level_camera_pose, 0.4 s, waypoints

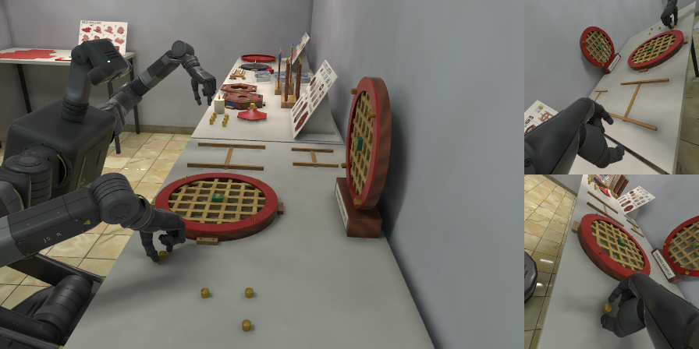R -202 530 718, 2 100 4, 53 -5 85, 13, tips 15 27 125, 16 67 126, 6 44 74, -10 40 66, -22 39 60. L -211 393 1496, 13 99 -11, -73 17 66, 27, tips 15 -18 124, 15 -76 125, 6 -44 74, -10 -40 66, -22 -39 60. Base. Camera 547, 1 42 91, 100 -4 0
R449632430502600504553495585013t500500500i500500500m500500500r500500500l500500500 L447598624513599489427517566027t500500500i500500500m500500500r500500500l500500500 B500500500

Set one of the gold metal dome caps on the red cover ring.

R449632430503600504554495584002t500508500i500491500m500500499 Ll501500499
